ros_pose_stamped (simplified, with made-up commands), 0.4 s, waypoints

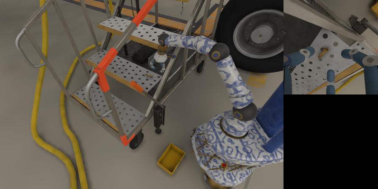R 443 -474 738, 11 -18 -98, 60 79 -7, 58, tips 0 -45 147, 29 16 147, -29 17 147. Camera 592 448 1483, 0 -67 -74, -99 9 -8
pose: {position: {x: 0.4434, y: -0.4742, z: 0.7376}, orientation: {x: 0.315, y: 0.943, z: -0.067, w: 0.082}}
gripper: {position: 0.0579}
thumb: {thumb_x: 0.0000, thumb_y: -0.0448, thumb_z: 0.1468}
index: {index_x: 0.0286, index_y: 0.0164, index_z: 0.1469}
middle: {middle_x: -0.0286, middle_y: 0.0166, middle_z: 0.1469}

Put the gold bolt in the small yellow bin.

pose: {position: {x: 0.4985, y: -0.5064, z: 0.6879}, orientation: {x: 0.380, y: 0.915, z: -0.082, w: 0.105}}
gripper: {position: 0.0362}
thumb: {thumb_x: 0.0000, thumb_y: -0.0337, thumb_z: 0.1458}
index: {index_x: 0.0188, index_y: 0.0110, index_z: 0.1450}
middle: {middle_x: -0.0189, middle_y: 0.0111, middle_z: 0.1450}
